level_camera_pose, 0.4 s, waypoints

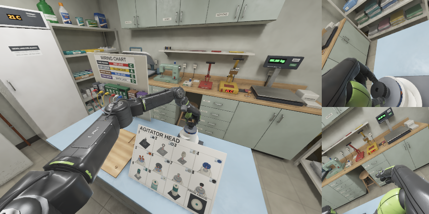R 503 177 142, -60 38 70, 77 4 63, 96, tips 15 -12 123, 21 106 124, 4 106 125, -13 107 122, -28 104 102. L 183 428 495, 0 100 1, -100 0 -5, 16, tips 14 -25 124, 16 -68 125, 6 -45 62, -10 -42 56, -22 -42 51. Base. Camera 647, 0 53 85, 100 0 0
R626544286440538570577504563096t500500500i500500500m500500500r500500500l500500500 L546607374500600501400500495016t500500500i500500500m500500500r500500500l500500500 B500500500

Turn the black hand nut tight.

L546607374499600501400499495020t500504500i500497500
